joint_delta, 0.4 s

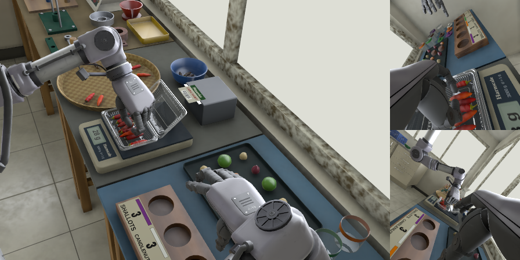R joints -5 25 117 92 -87 -67, 351 -156 887, 0 50 -86, 0 86 50, 96, tips 15 -12 123, 26 105 124, 5 106 125, -16 106 122, -40 102 103. L joints -10 10 120 43 -92 -60, 346 207 796, 0 0 -100, -32 95 0, 4, tips 15 -32 108, 22 -59 109, 5 -43 65, -12 -41 58, -27 -39 52. Torso joints 468. Base. Camera 108 -492 1432, 39 65 -65, 88 -47 6

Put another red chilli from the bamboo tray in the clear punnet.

R500499500499500500500 L500509504508501506505t501503501i500495501m500500508r500501507l500501505 B500500500
